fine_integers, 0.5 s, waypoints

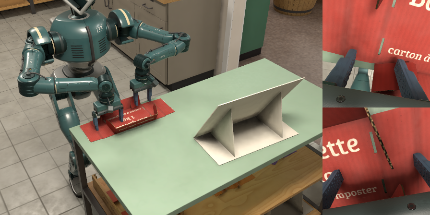R 445 -69 814, 1 0 -100, -1 -100 0, 109. L 394 135 834, -1 -1 -100, 1 -100 1, 60. Base. Camera 1741 -588 1862, -70 43 -57, 52 85 0
44503,-6866,81386,31413,-124,93,10939,39381,13463,83427,31291,191,-105,6030,0,0,0

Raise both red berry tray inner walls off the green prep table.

44456,-7714,81836,31388,-124,-38,9040,40178,18194,83764,31300,188,-124,6030,1,-2,0
